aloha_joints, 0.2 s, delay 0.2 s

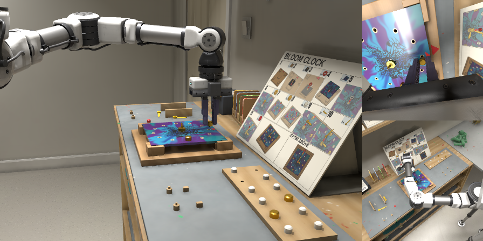R joints -32 99 94 92 81 86 60, 774 -135 903, 0 0 -100, 87 -50 0, 15. Torso joints 615. Base. Camera 42 -823 1182, 65 71 -27, 74 -67 0
[-0.551, 1.728, 1.645, 1.600, 1.414, 1.495, 1.055, 0.14, 0.615, 0.000, 0.000, 0.000]

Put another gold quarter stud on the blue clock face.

[-0.553, 1.725, 1.648, 1.595, 1.418, 1.493, 1.061, 0.00, 0.615, 0.000, 0.000, 0.000]
